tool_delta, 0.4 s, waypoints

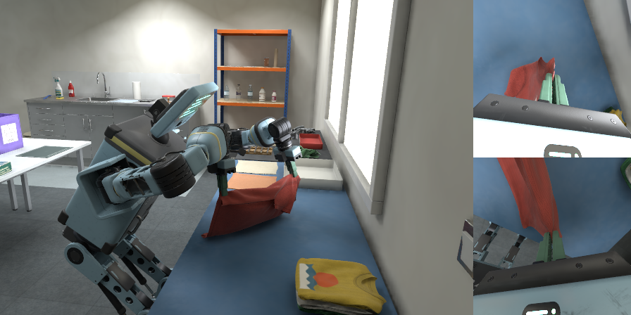R -40 451 1156, 9 99 -10, 59 -14 -79, 4. L 243 454 1383, 33 94 7, 60 -15 -79, 4. Base. Camera 662, 0 27 96, 100 -2 0

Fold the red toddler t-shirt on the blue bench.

R520551465491504478501 L526481460500501476496 B500500500
